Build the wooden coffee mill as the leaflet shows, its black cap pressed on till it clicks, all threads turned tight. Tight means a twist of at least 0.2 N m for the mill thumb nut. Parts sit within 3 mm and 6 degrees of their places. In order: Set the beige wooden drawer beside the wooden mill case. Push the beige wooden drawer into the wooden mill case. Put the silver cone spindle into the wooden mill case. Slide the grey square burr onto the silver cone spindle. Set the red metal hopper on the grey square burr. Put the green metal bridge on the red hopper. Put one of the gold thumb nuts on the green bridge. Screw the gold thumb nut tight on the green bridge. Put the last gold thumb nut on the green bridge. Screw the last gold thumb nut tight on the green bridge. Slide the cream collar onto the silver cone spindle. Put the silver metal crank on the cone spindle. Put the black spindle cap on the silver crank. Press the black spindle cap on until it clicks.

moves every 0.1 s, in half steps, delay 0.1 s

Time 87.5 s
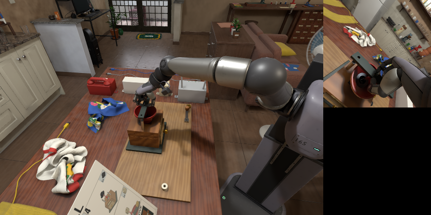C540 R480611383499600494401500513010t514522591i515553592m505537553r492535547e559551338

R502506499
R504506498
R504504500
hold
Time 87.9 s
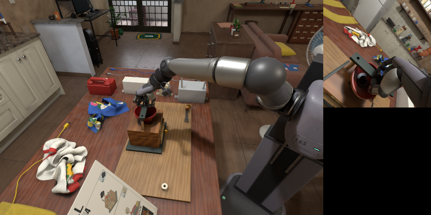C540 R479612383498600494401499512011t513523591i515553592m505538552r492536547e559551338

hold
hold
R500494500
R502484499
